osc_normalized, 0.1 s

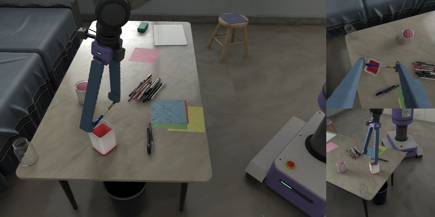R 858 -630 630, 8 -24 -97, -94 -35 1, 142. Camera 1172 7 1264, -52 -52 -68, -72 70 1

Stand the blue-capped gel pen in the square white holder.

[0.082, 0.053, -0.005, -0.012, -0.005, 0.002, -0.46]
